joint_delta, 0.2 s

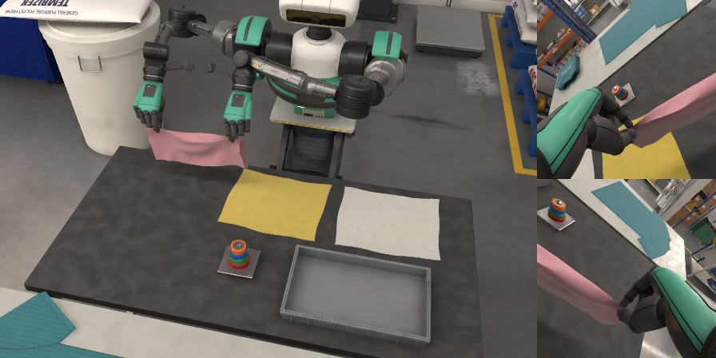R joints 99 120 -80 134 90 -65 13, 339 -420 227, -1 0 -100, 100 4 -1, 0, tips 15 39 123, 16 54 124, 6 45 66, -10 42 58, -22 41 53. L joints 106 -10 -85 101 65 -104 107, 335 -187 232, 1 0 -100, -100 -3 -1, 0, tips 15 -38 123, 16 -54 124, 6 -44 66, -10 -42 58, -22 -41 53. Torso joints 262. Base. Camera 1528 200 1193, -72 -17 -67, -24 97 1

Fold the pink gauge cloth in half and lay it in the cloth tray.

R490446500528442517594500t501503499i500497499m500500500l501500499 L551576457558524556507500t500498499i500502499m500500500r500500500l500500500
